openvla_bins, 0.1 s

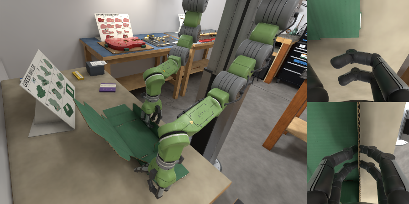R -13 107 853, -6 81 58, 81 -30 50, 0, tips 19 -4 145, 18 8 145, -18 8 145, -18 -4 146. L 7 314 593, -19 87 46, 59 48 -65, 62, tips 18 -25 95, 18 -103 128, -18 -103 128, -18 -22 98. Base. Camera 611, 9 -83 -56

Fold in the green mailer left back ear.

128 128 128 128 128 128 1 128 128 128 128 128 128 128 128 128 128 128 128 130 119 135 133 133 125 127 128 128 128 128 128 128 128 128 128 128 128 128 128 128 128
